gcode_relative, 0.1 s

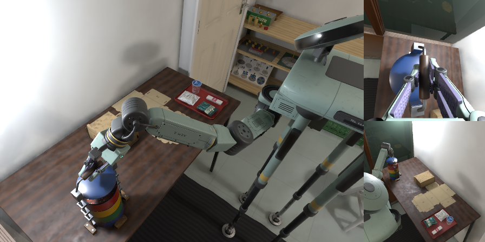R 563 706 297, 32 52 -79, 93 -3 36, 16. Base. Camera 171 883 925, 34 -60 -72, -82 -56 8

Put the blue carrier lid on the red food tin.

G91 G1 X0.0 Y0.0 Z-2.9 A0.0 B0.0 C0.0 S0.0
